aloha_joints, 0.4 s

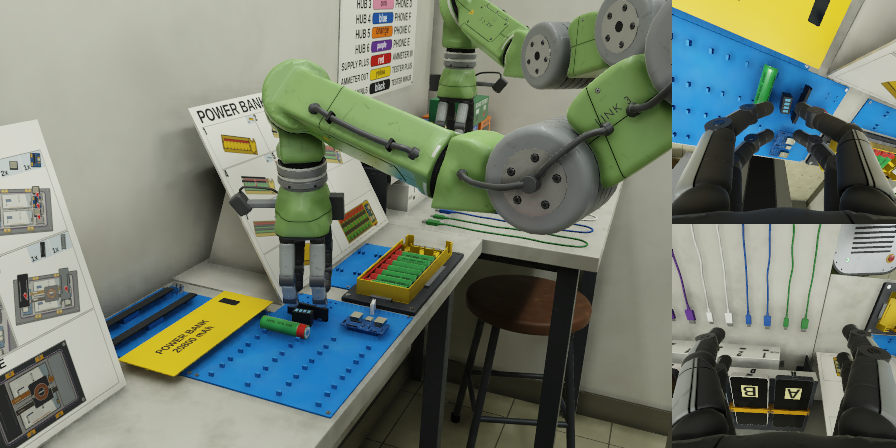R joints 52 -24 85 46 129 136 -13, 327 -514 144, 0 0 -100, 0 100 0, 126, tips 18 -74 147, 18 74 147, -18 74 147, -18 -75 146. L joints -20 -24 58 69 144 126 -100, 415 40 54, -2 -14 -99, 22 -97 13, 22, tips 19 19 147, 18 -19 147, -18 -20 146, -18 19 147. Torso joints 762. Base. Camera 127 829 420, 29 -90 -31, -95 -32 3
[-0.345, -0.422, 1.005, 1.211, 2.508, 2.194, -1.745, 0.18, 0.019, 0.019, 0.147, 0.018, -0.019, 0.147, -0.018, -0.020, 0.146, -0.018, 0.019, 0.147, 0.909, -0.412, 1.483, 0.795, 2.250, 2.373, -0.224, 1.00, 0.018, -0.074, 0.147, 0.018, 0.074, 0.147, -0.018, 0.074, 0.147, -0.018, -0.075, 0.146, 0.762, 0.000, 0.000, 0.000]

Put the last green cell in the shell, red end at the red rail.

[-0.237, -0.450, 1.041, 1.181, 2.556, 2.170, -2.166, 0.18, 0.019, 0.019, 0.147, 0.018, -0.019, 0.147, -0.018, -0.019, 0.146, -0.018, 0.019, 0.147, 0.908, -0.412, 1.483, 0.796, 2.250, 2.372, -0.224, 1.00, 0.018, -0.074, 0.147, 0.018, 0.074, 0.147, -0.018, 0.074, 0.147, -0.018, -0.074, 0.146, 0.762, 0.000, 0.000, 0.000]
